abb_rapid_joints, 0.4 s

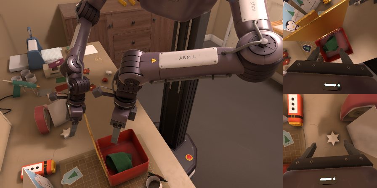R joints 35 22 -67 67 -35 -53 114, 524 -129 67, 32 -13 -94, -36 -93 0, 94. L joints 56 41 -82 98 -64 -34 82, 468 128 194, 22 -8 -97, -79 -60 -13, 66. Torso joints 900. Base. Camera 748 505 747, -56 -53 -64, -70 71 2
T_ROB_R: MoveAbsJ [34.8,22.5,-66.9,66.5,-35.5,-53.5,114.1], vmax, fine, tool0;
T_ROB_R: g_MoveTo 94.5;
T_ROB_L: MoveAbsJ [55.6,40.6,-81.9,97.7,-63.7,-34.2,81.6], vmax, fine, tool0;
T_ROB_L: g_MoveTo 66.4;
Set_torso [899.6];
Set_base [0.0,0.0,0.0];

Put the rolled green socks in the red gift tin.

T_ROB_R: MoveAbsJ [34.8,22.6,-66.9,66.8,-35.5,-53.6,114.2], vmax, fine, tool0;
T_ROB_L: MoveAbsJ [48.7,29.2,-78.5,75.1,-65.4,-32.1,101.3], vmax, fine, tool0;
T_ROB_L: g_MoveTo 85.9;
